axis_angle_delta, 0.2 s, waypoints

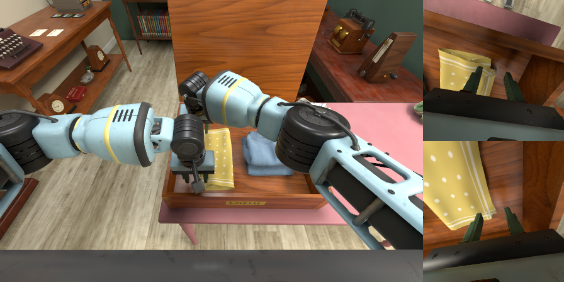R 621 48 44, 14 1 -99, 0 100 1, 46. L 420 46 45, 0 -2 -100, -1 100 -2, 46. Base. Head 0 52. Camera 184 0 536, 62 0 -79, 0 -100 0

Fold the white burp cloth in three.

right position: -0.1 0.4 2.1; rotation: 0.95 -0.28 0.11 0.1
left position: 0.0 0.3 2.0; rotation: 0.82 0.50 -0.28 0.7
base: 0.0 0.0 0.0
